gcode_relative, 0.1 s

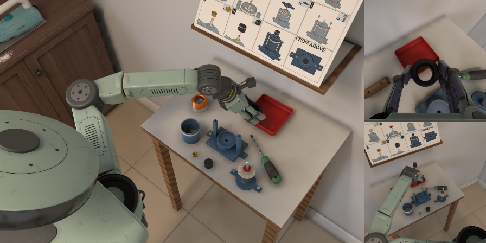R 770 -26 108, 48 -34 -81, -58 -82 0, 57. Base. Camera 140 -396 1064, 38 45 -81, 66 -74 -10

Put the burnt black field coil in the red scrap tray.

G91 G1 X15.6 Y-3.6 Z-8.1 A0.0 B-0.2 C8.3 S47.7
